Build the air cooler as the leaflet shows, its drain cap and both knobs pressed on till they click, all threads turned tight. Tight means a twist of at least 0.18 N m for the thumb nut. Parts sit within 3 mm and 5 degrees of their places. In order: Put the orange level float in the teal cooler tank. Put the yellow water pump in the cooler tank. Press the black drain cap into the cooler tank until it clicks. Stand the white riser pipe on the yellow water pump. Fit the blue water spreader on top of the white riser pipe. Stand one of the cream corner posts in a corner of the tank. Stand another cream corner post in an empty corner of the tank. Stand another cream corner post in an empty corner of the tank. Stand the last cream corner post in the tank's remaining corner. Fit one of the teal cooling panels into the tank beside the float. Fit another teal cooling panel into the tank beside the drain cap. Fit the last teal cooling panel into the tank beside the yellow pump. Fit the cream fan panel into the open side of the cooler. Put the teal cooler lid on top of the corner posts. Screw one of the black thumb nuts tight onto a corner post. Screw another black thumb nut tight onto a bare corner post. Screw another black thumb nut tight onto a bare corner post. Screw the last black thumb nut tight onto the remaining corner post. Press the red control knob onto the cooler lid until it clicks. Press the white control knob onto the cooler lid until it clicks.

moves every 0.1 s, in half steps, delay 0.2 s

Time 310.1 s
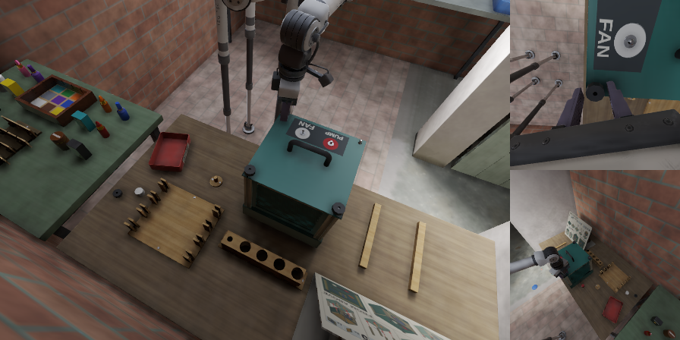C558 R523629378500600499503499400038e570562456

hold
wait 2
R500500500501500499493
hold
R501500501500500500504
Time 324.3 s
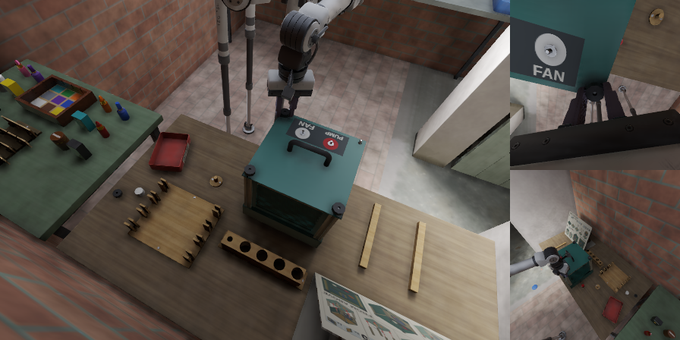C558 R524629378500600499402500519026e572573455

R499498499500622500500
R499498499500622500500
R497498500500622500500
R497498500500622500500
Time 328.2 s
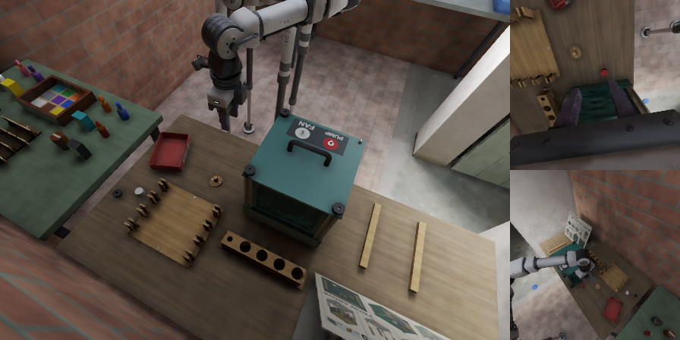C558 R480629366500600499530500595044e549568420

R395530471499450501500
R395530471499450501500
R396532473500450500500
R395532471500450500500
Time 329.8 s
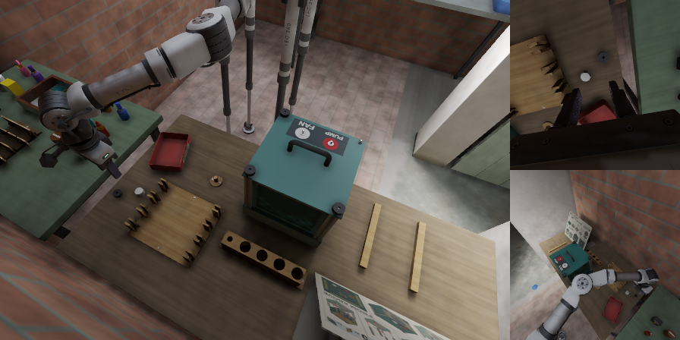C558 R396658343500600499409500542044e468588394

R489574494497464500500
R497556497497474500500
R500530500499486501500
R500512500
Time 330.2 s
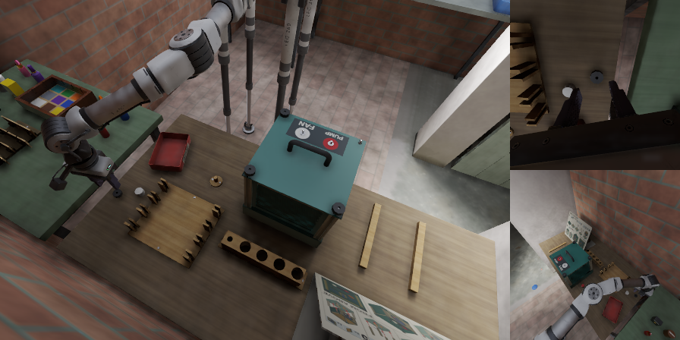C558 R391674341500600499401500514044e461597396

hold
hold
R499510501
R498524504
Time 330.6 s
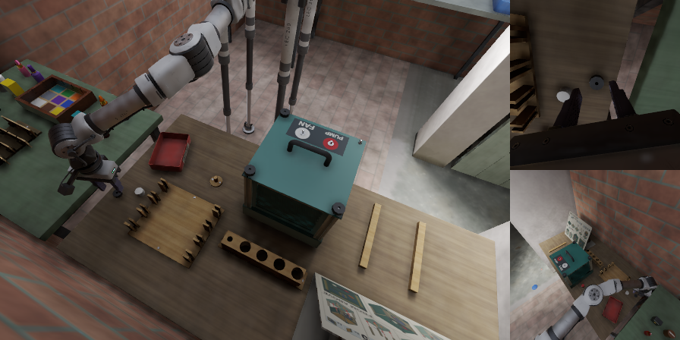C558 R391677341499600499400499510044e461598396

R497538506
R498542504
R500538503
R499528501
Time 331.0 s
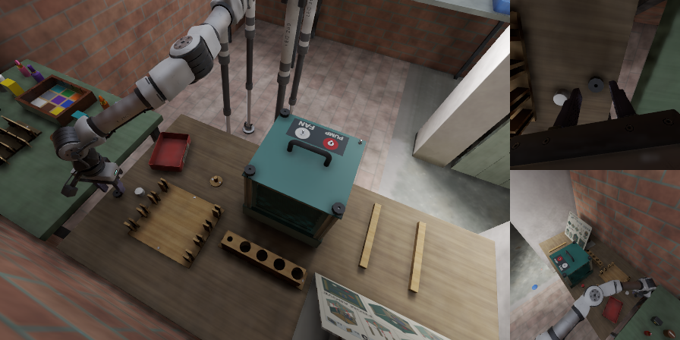C558 R391682342499600499400499510044e460601397

R499516499
R499508501500500500475
R500502500
hold
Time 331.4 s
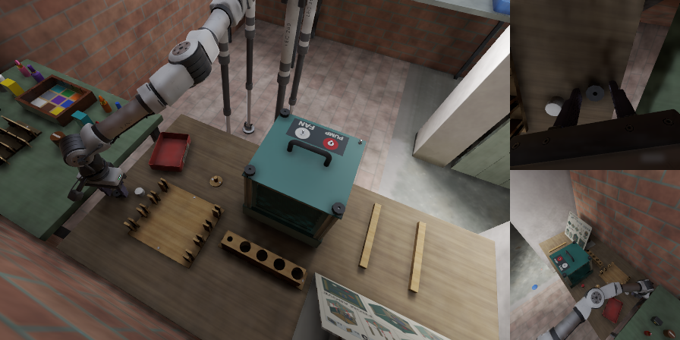C558 R391687342499600499400500510044e459604398

hold
hold
R500500500500498500500
hold
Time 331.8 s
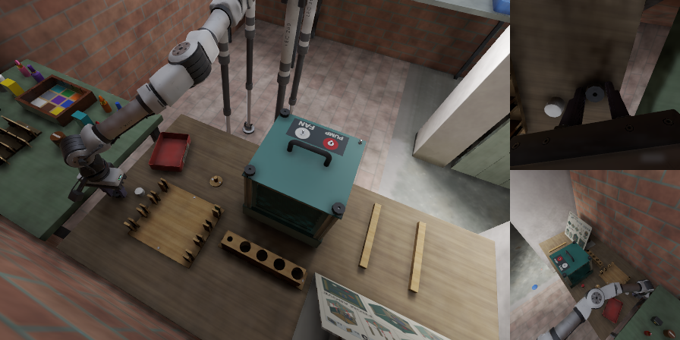C558 R391687342499600499400500510027e459604398

hold
R500500500500500500490
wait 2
R500478500500494500500
R500454500500488500500
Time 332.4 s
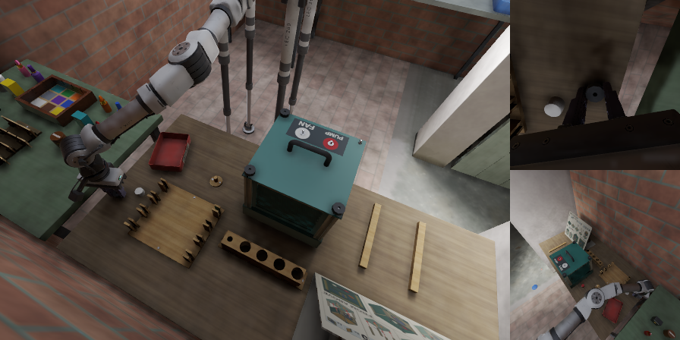C558 R391687342499600499400500509027e459604398

R500422500500478500500
R500402500503468500500
R507388499503462500500
R514388501501460499500
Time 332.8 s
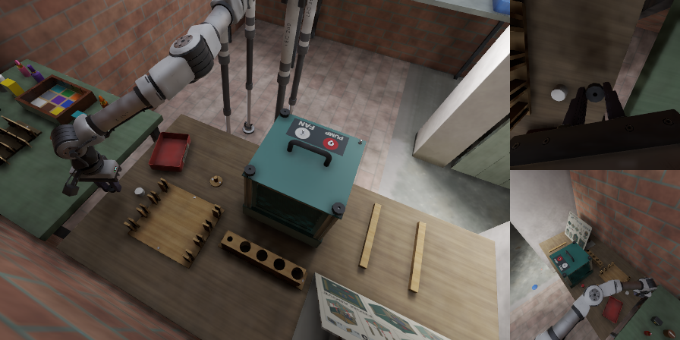C558 R391673342499600499400499494027e462595396

R531398501500458500500
R549412504500458500500
R573430503501458499500
R592444505501458499500
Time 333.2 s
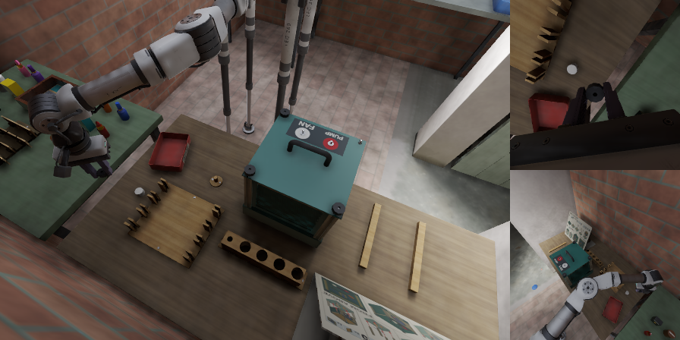C558 R397652342499600499407499465027e472582394

R605456505501458499500
R612464506500460500500
R614468506503460500500
R616468505503460500500
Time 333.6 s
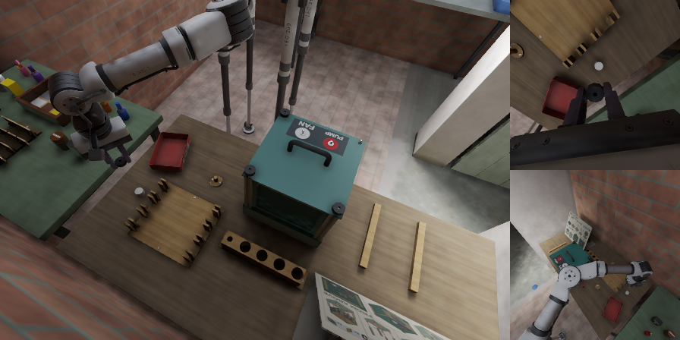C558 R418642344500600498421499438027e493571395

R613468505501460499500
R613468505500460500500
R614468506500460500500e593482534
R616466505501462499500e593496537
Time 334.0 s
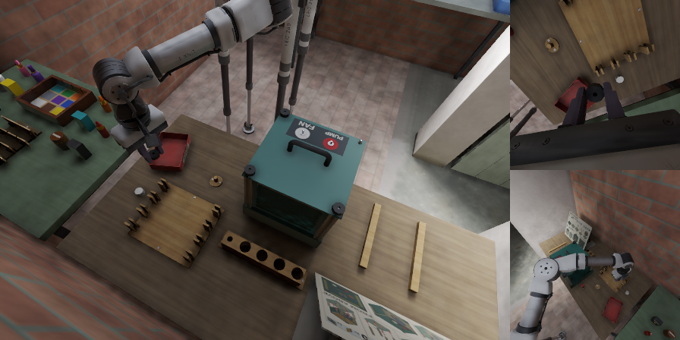C558 R442635345499600499442499418027e513563400

R613468505501462499500e586496541
R613468505501460499500e586506543
R613466505500460500500e577500546
R614468506500460500500e569486551
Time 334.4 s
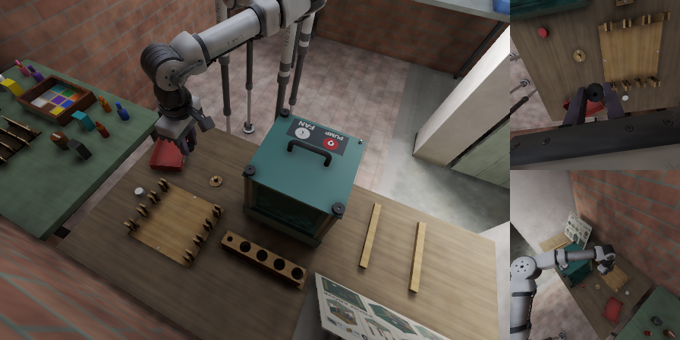C558 R466628347500600499468499405027e532563409

R613466508501460499500e564494550
R613466505501460499500e563510548
R615468504500462500500e556504549
R613468505500462500500
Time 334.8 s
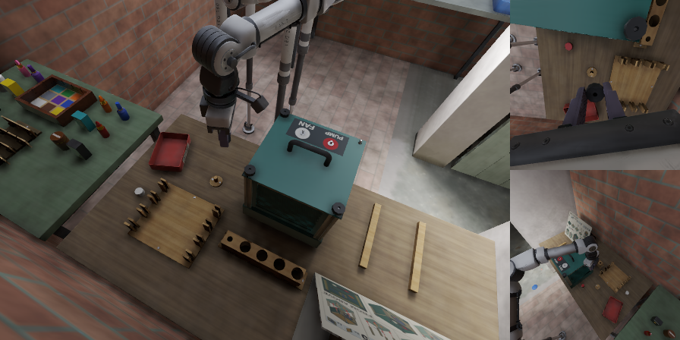C558 R493620348500600499500499400027e546562420

R613466508501460499500
R613468505501460499500
R613468505500460500500
R613468505500460500500
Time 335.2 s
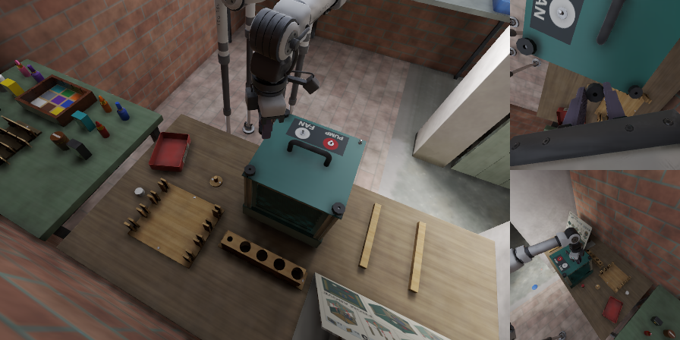C558 R513614350500600500525500403027e555559431

R614466506500460500500
R614468506501462499500
R613466505500462497500e514498525
R613468505499460499500e519516518
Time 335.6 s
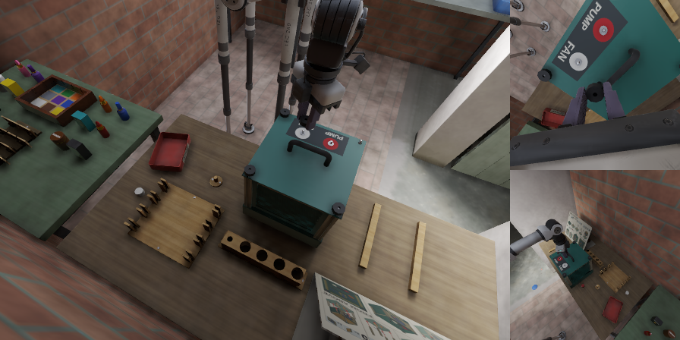C558 R537607351500600500552500414027e559557439

R610474505500460500500e515518511
R606486506500458500500e510510507
R589506505501458499500
R572528505500458497500
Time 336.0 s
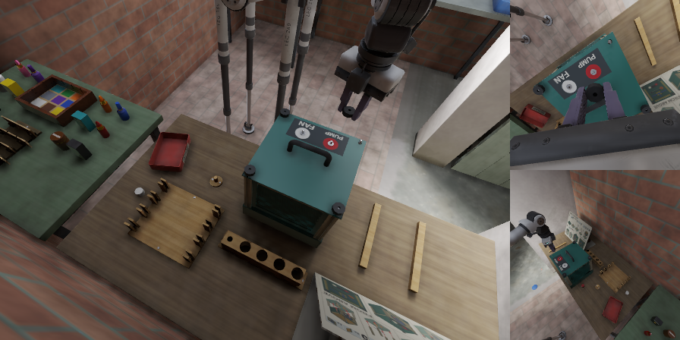C558 R560602353500600499574500433027e562559442

R550554501500460497500
R533570500500462500500
R517568501500470500500
R506552500499480499500
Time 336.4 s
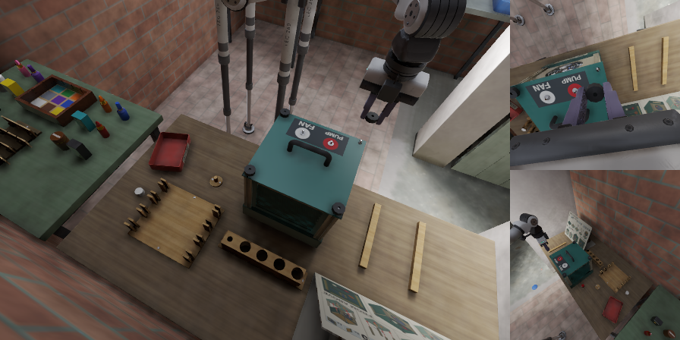C558 R572611353500600500591500458027e564563443

R500530500
hold
hold
hold
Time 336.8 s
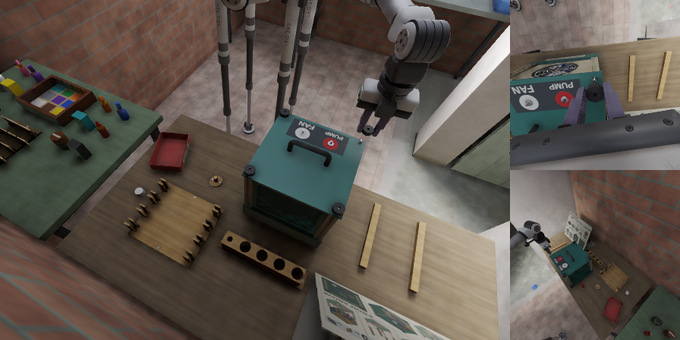C558 R573619353501600499594499466027e566566444

R499514501
R499530501
R500538500
R500534500
R500528500
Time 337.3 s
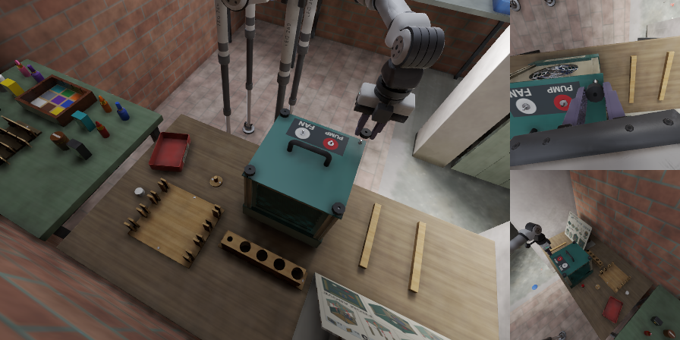C558 R573624354501600499594499466027e567568444

R500520500500508500500
R500512500501548501500
R500504500501592501500
R500502500500618500500
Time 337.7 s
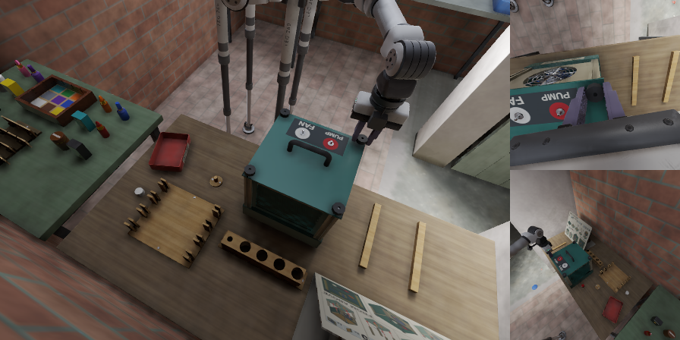C558 R573628354501600500589499454027e567571444

R500502500500622500500
R499502499500622500500
R499502499500622500500
R499502499501622501500
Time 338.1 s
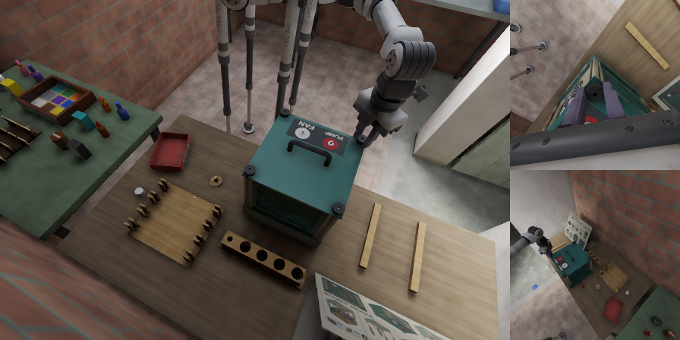C558 R573628354501600499523499403027e568573445

R499502499501622501500
R499502499500624500500
R499502499500624500500
R497502500501622501500
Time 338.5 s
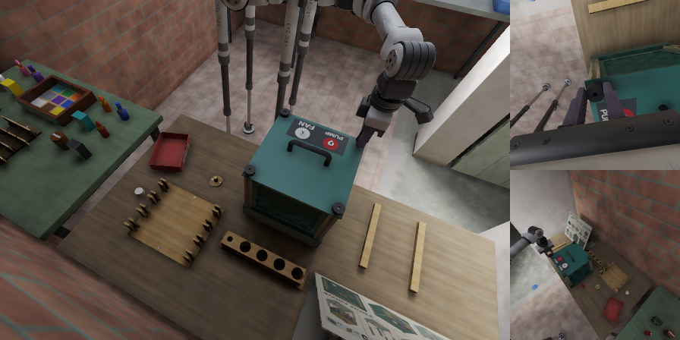C558 R573628353501600499440500420027e568575444

R497502500500622500500
R499502501500622500500
R499502501501622501500
R499502501500624500500
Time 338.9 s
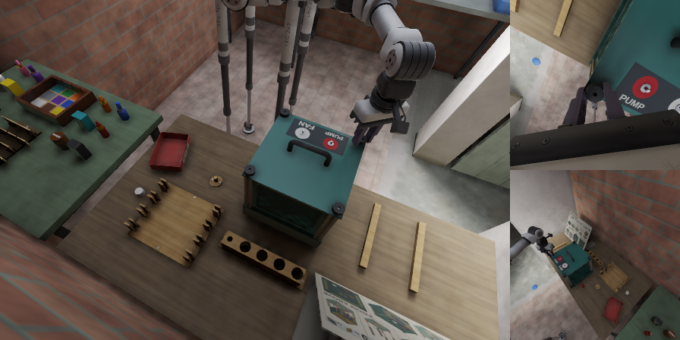C558 R573628353501600499400501506027e569577444

R499502501500624500500
R499502501501622501500
R499502501500622500500
R500502500500622500500
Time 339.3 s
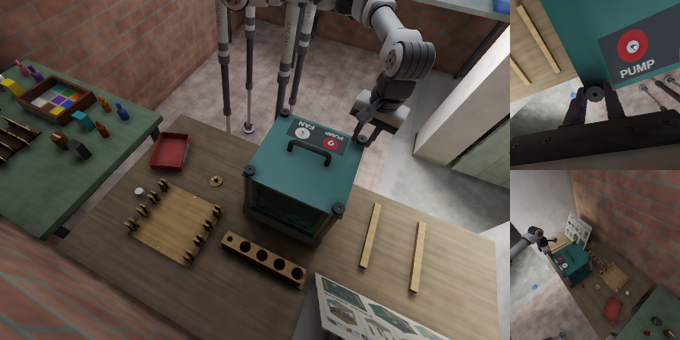C558 R573628353500600499433501574027e569579444

R500502500500622500500
R500502500500622500500
R500502500500622500500
R500502500500622500500
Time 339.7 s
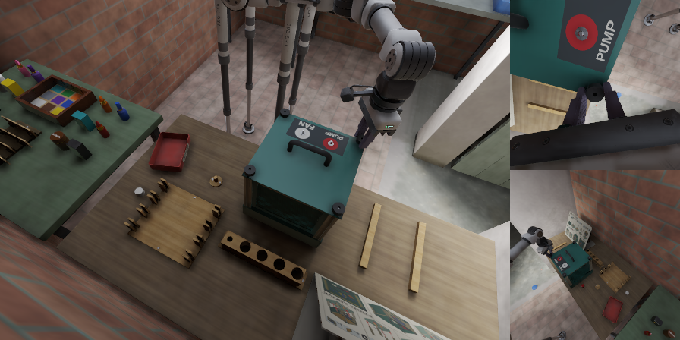C558 R573628354500600499525501597027e569580444

R500502500500624500500
R500502500500624500500
R500502500500614500500
R500502500500574500500
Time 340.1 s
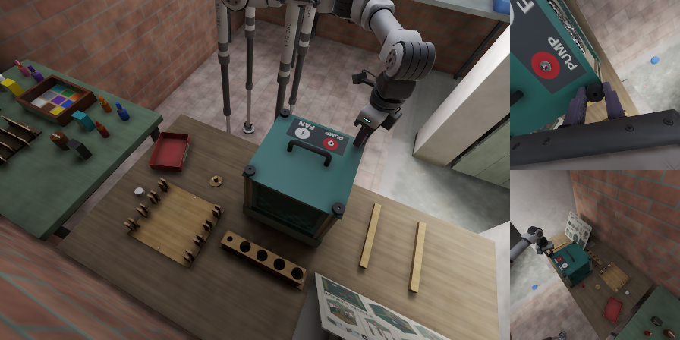C558 R573628354500600499586500551027e569581444

hold
hold
hold
R500502500500500500511
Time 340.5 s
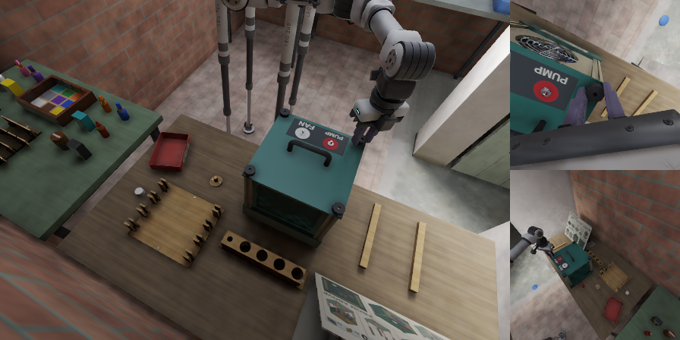C558 R573628354501600499598500521027e569581444

hold
hold
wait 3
R500500500500472500500
R500500497500426500500
